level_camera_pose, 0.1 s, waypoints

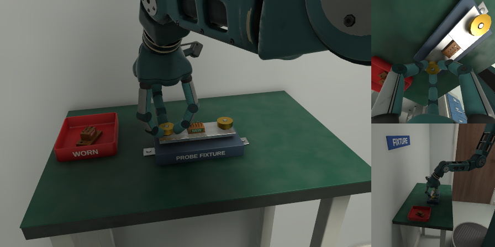R -45 271 485, 0 100 0, 35 0 -94, 22, tips 0 -20 151, 17 10 151, -16 9 152. Base. Camera 326, -2 48 88, 100 4 0
R489568371500600500535500406022t500500500i500500500m500500500 B500500500

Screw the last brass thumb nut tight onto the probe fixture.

R489567371500600500489500401007t500523488i471484480m529483479
